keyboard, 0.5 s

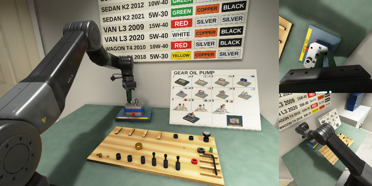R -78 314 926, 0 100 0, -34 0 94, 15. Base. Camera 410, -1 28 96, 100 5 0

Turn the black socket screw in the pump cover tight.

> a1 w1 e11 x15
